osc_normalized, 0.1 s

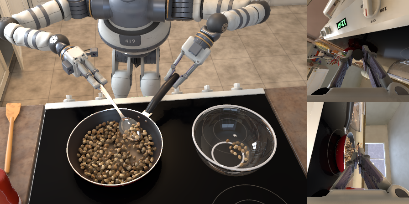R 517 -36 113, 69 71 -10, 9 6 99, 2. L 446 192 81, 58 -57 -58, 47 82 -34, 25. Camera 1236 186 781, -70 -5 -71, -8 100 0

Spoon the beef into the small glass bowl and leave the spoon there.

[-0.012, -0.011, 0.010, 0.011, -0.013, -0.002, 1.00, 0.000, 0.000, 0.000, 0.000, 0.000, 0.000, 0.99]
